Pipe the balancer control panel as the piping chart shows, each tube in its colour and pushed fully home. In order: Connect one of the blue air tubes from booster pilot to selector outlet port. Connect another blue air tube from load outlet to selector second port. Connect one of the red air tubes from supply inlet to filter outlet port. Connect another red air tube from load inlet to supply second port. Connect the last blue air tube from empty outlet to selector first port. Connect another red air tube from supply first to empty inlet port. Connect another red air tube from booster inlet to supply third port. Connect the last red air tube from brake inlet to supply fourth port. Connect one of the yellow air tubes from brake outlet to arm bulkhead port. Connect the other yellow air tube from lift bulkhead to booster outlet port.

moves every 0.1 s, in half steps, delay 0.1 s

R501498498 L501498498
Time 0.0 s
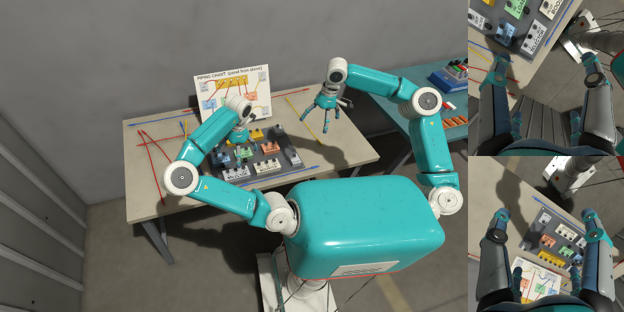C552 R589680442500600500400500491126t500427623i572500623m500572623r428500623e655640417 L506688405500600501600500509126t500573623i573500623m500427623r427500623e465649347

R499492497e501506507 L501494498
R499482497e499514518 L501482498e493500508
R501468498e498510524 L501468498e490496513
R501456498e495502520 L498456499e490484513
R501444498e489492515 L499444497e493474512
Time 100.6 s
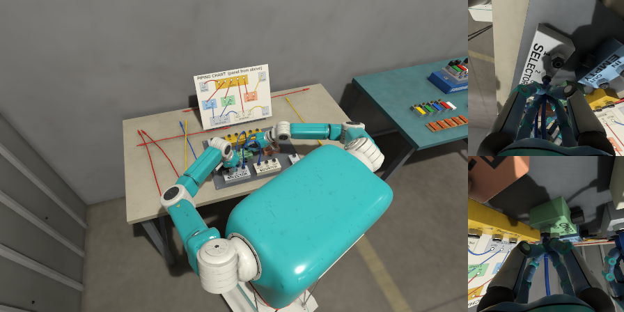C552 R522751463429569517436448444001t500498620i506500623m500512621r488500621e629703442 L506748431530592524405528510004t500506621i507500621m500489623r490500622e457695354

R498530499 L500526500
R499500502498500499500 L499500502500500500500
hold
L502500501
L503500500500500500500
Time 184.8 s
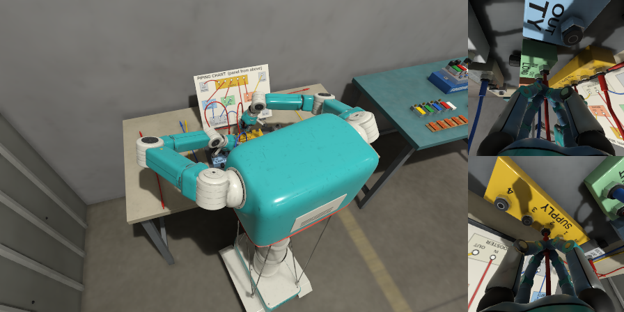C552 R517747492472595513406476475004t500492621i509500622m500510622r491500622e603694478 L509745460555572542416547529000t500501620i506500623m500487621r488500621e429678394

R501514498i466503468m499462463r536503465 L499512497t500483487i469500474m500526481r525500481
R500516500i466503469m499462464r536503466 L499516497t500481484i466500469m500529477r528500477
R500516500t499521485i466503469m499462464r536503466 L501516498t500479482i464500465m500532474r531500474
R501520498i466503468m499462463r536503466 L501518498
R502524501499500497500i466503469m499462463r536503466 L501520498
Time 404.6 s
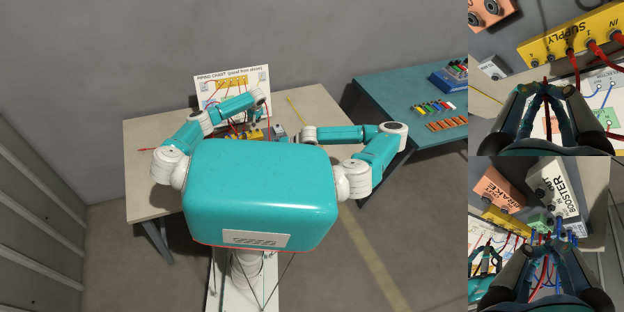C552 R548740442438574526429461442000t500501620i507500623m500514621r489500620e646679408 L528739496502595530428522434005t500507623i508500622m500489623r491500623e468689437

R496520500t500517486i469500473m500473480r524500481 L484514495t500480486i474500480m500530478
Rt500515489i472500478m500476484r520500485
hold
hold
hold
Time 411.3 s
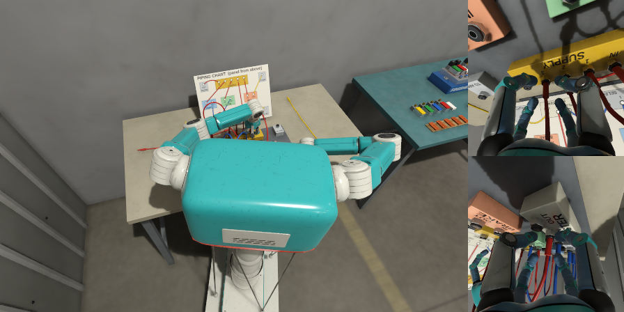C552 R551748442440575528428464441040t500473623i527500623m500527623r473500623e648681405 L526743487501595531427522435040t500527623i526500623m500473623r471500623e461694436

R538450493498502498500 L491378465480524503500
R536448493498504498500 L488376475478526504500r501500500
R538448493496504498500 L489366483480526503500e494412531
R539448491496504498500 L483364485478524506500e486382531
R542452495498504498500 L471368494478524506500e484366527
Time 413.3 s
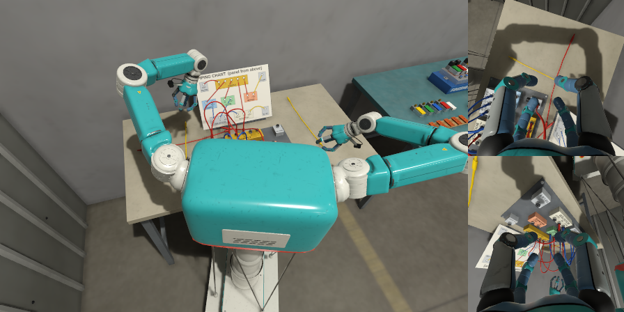C552 R601705433449582528417463457040t500474623i527500623m500527623r473500623e666638360 L441695471460589476410467528040t500527623i526500623m500473623r473500623e414635430

R544462477498504498500 L401572495491526519500
R544460475496504498500 L401572495491526519500
R544460473496504498500 L399572495493526519500e473526488
R542460473496504498500 L403574495495526518500
R542460473496506498500 L409580495495522516500
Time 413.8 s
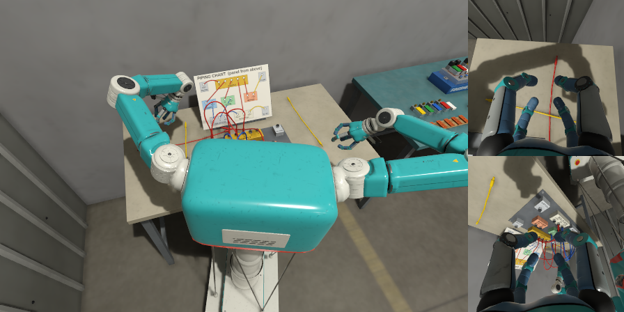C552 R613695427452583527415463462040t500474623i527500623m500527623r473500623e664634345 L414715471441578481426456551040t500527623i526500623m500473623r473500623e406643427

R542460473496506498500 L417590496495518514500
R540460471496504498500 L430600497499512510500
R538462471496504498500 L446602498500506504500
R530470478496504500500 L462584499
R521478484 L476558500502502500500
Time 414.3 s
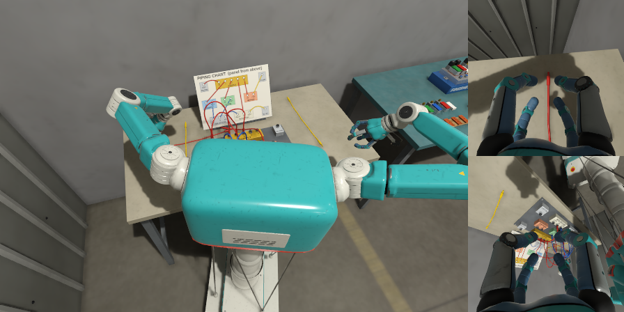C552 R624685419454585527413463467040t500474623i527500623m500527623r473500623e661632334 L395741470432572486436452560040t500527623i526500623m500473623r473500623e404658428

R511488491 L490528499
L498508498
R500498498 L502498498500500500500
hold
L498498500t500497500i497500500m500503500r503500500
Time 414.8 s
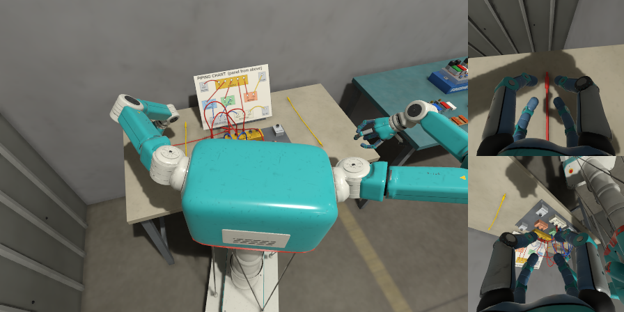C552 R626683418454585526413463468040t500474623i527500623m500527623r473500623e661632333 L393747470432572487436451560040t500527623i526500623m500473623r473500623e405661428

L490510499t500493498i491500497m500510497r510500497
L482524495t500498500i498500500m500503500r503500500
L473538494500502500500t500492497i490500496m500511496r511500496
L468546496t500501501i502500502m500497502r497500502
L472554496t500502501r497500501
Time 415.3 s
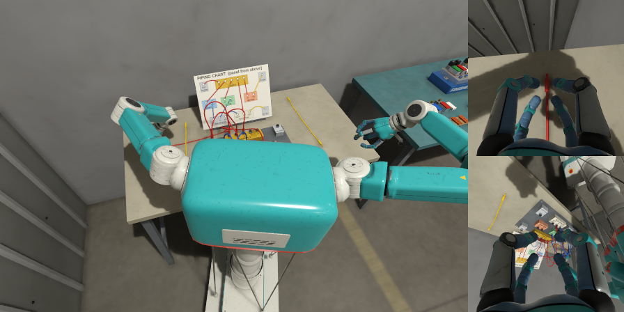C552 R626684418454585526413463468040t500474623i527500623m500527623r473500623e661632333 L388754470432572487437451560025t500520621i519500621m500482621r482500621e405666428

L482554497
L492538499
L500520498m500499500
Lr497500501
L500508498m500496501r496500502
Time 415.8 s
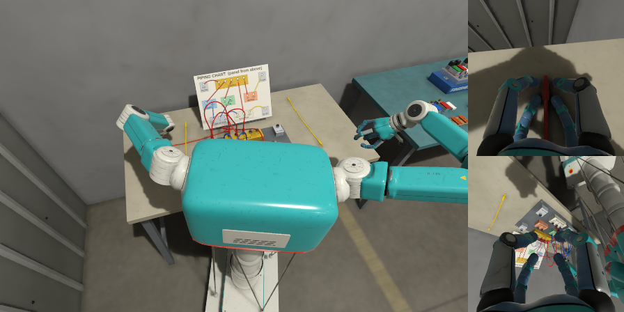C552 R626684418454585526413463468040t500474623i527500623m500527623r473500623e661632333 L385763470432572487437451560029t500523623i523500623m500481622r480500621e406673428

Lm500494502r494500503
Lm500493502
Lt500496500i495500500m500499502r498500503
Lt500495500m500501502r501500502
Lt500495500i494500500r501500502
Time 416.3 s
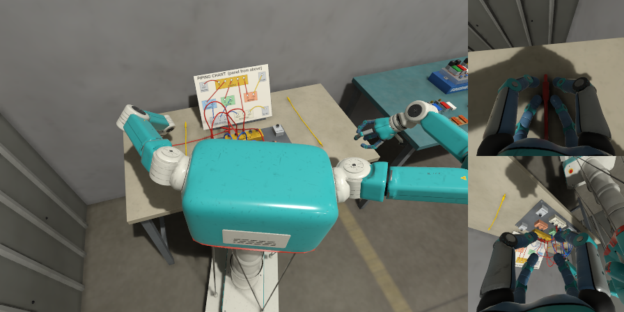C552 R626684418454585526413463468040t500474623i527500623m500527623r473500623e661632333 L385763470432572488437451560026t500521623i521500624m500482622r482500622e406673428

Lt500495500i494500499m500502501r502500501
Lt500495500i494500499m500497501r498500501
Lt500495500i495500500r497500501
Lt500495500i496500500
Lt500495500i495500500
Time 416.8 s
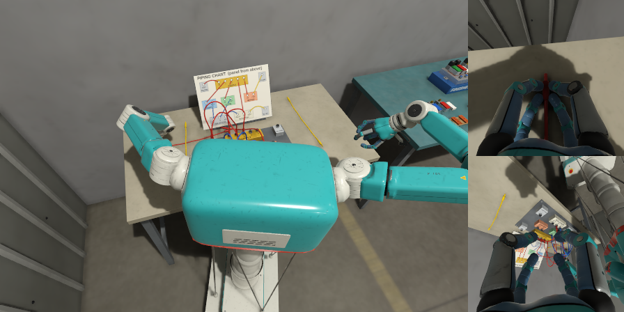C552 R626684418454585526413463468040t500474623i527500623m500527623r473500623e661632333 L385764470432572487437451560015t500514623i513500623m500485622r485500622e407673428

Lt500495500i495500500
Lt500495500i495500500
Lt500495500i495500500
Lt500495500i494500500
Lt500497498i495500497m500501500r501500500
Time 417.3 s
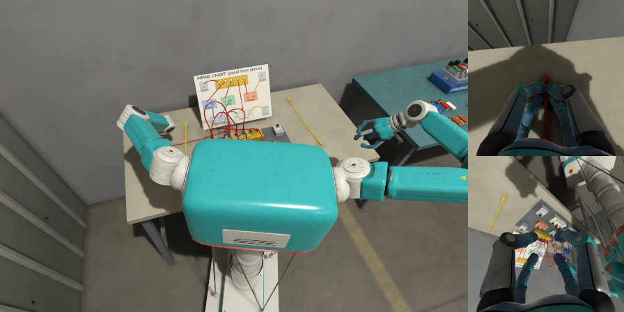C552 R626684418454585526413463468040t500474623i527500623m500527623r473500623e661632333 L385764470432572487437451560009t500507624i508500624m500485621r485500622e407673428

Lt500497497i494500496m500502500r502500499
Lt500487490i480500485m500516492r516500491
Lt500478483i469500473m500528481r528500480
Lt500474478i465500464m500532473r533500472
Lt500476480i465500465m500531474r532500474
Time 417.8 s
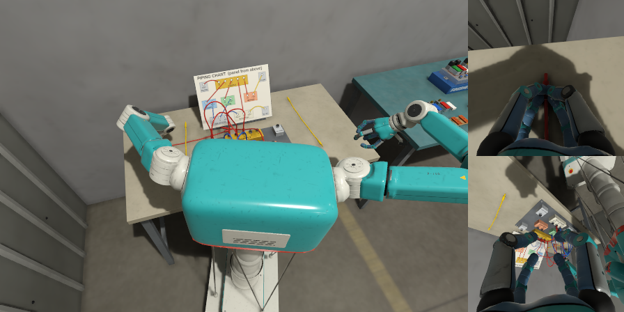C552 R626684418454585526413463468040t500474623i527500623m500527623r473500623e661632333 L385764470432572487437451560002t500503621i506500622m500488620r488500620e407673428

hold
hold
R477504520498496494500
R451510546495490490500
R427518570493484486500 Lt500480484i467500469m500529477r529500477
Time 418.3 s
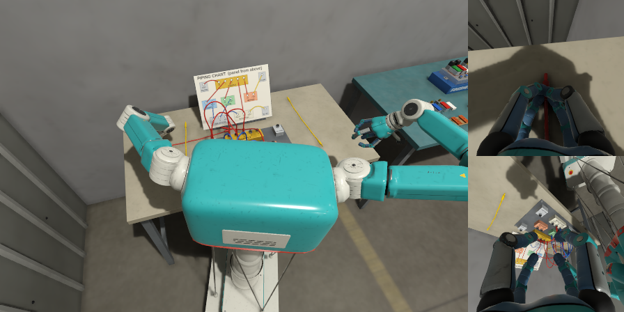C552 R621685422456587523413465465040t500474623i527500623m500527623r473500623e663633341 L385764470432572487437451560001t500502620i506500622m500488620r488500620e407673428

R414524581491480483500 Lt500484488i472500476m500524483r524500483
R406524585491480481500e501520672 Lt500481485i469500472m500527479r527500479
R406522587495480480500e477516672 Lt500479483i466500468m500530476r530500476
R404524583495480480500e456514664 Lt500478481i465500465m500531474r531500473
R402528582495480480500e437514655
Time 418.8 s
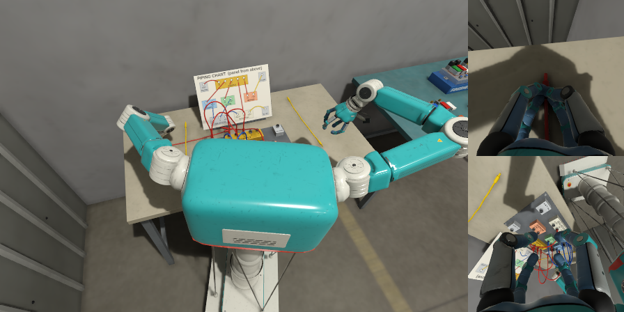C552 R597692445469595509416477451040t500474623i527500623m500527623r473500623e661637385 L385764470432572487437451560001t500502620i506500622m500488620r488500620e407673428

R401530578497478482500
R399532572499478482500
R397538566499478484500
R394540562499478484500
R394542558501478484500e382520587
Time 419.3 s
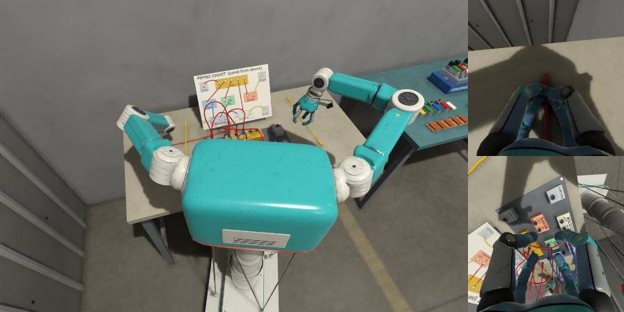C552 R571702464484599500424488436040t500474623i527500623m500527623r473500623e635643419 L385764470432572487437451560001t500502620i506500622m500488620r488500620e407673428

R394544556501478486500e375520573
R396548554501478486500e372532560
R398556552501480486500e367540546
R409572545503482488500e374548531
R422584536503486490500e387556518
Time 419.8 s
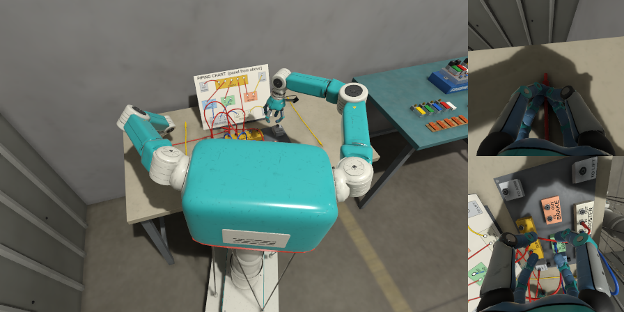C552 R544718479497600498437497422040t500474623i527500623m500527623r473500623e600652434 L385764470432572487437451560001t500502620i506500622m500488620r488500620e407673428

R448576524504490494500e416554508
R469556514e450540502
R488530507502498500500
hold
R498498498
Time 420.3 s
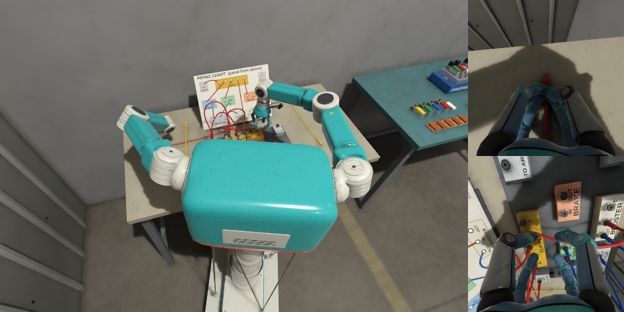C552 R537731483500600500441500419040t500474623i527500623m500527623r473500623e587661434 L385764470432572487437451560001t500502620i506500622m500488620r488500620e406673428

hold
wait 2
R500516498t500503499i496500499m500496499r504500499
R500536498t500512496i484500494m500483494r516500494
R498554498t500504498i495500498m500494498r506500498
R498558500t500511495i484500493m500484493r516500493
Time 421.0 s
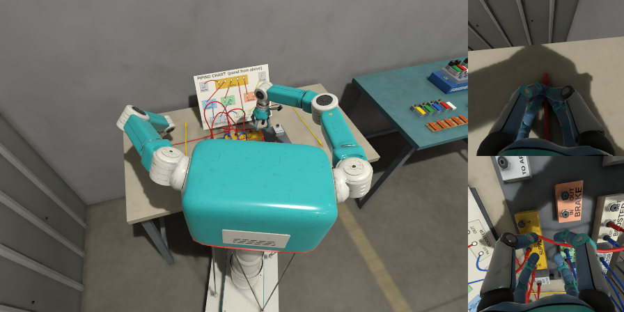C552 R536736482500600500441500419024t500480621i518500620m500518621r481500621e586665434 L385764470432572487437451560001t500502620i506500622m500488620r488500620e406673428

R498548498t500495502i506500503m500507503r494500503
R498530498t500495503
R498512498
Ri505500502
hold
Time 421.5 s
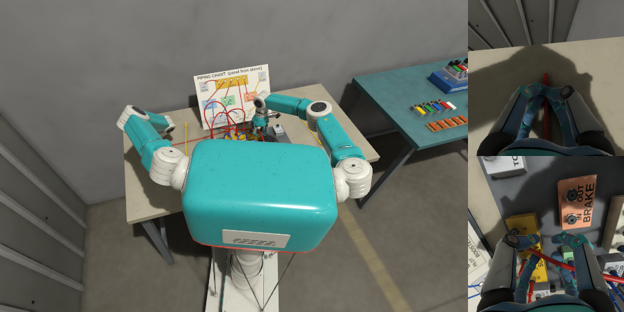C552 R536745482500600500441500419032t500477623i522500622m500523623r478500623e584670433 L385764470432572487437451560001t500502620i506500622m500488620r488500620e406673428

hold
Rt500505500i495500500m500495500r504500500
Ri495500500
Rt500505500i495500500m500495500r505500500
Rt500505500i495500500m500495500r505500500
Rt500505500i495500500m500495500r505500500
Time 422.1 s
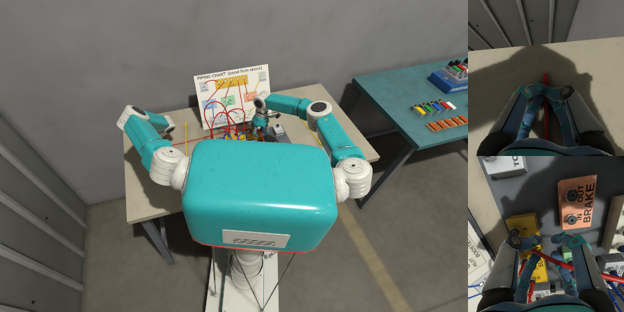C552 R536745482500600500441500419022t500483623i518500623m500518623r482500623e584670433 L385764470432572487437451560001t500502620i506500622m500488620r488500620e406673428

Rt500505500i495500500m500495500r505500500
Rt500505500i495500500m500495500r505500500
R500498498t500505500i495500500m500495500r505500500
Rt500505500i494500500m500495500r505500500
Rt500505500i494500500m500494500r505500500
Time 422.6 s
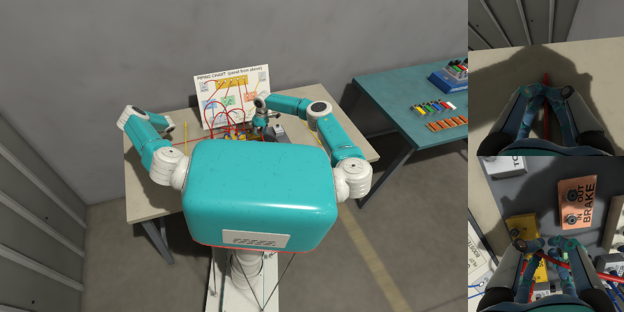C552 R536745482500600500441500419008t500490623i512500624m500512623r488500623e584670433 L385764470432572487437451560001t500502620i506500622m500488620r488500620e406673428

Rt500505500i494500500m500494500r505500500
Rt500505500i494500500m500494500r506500500
Ri494500499m500494499r506500499
Rt500505497i491500495m500492496r507500496
Rt500516490i476500484m500478485r522500485
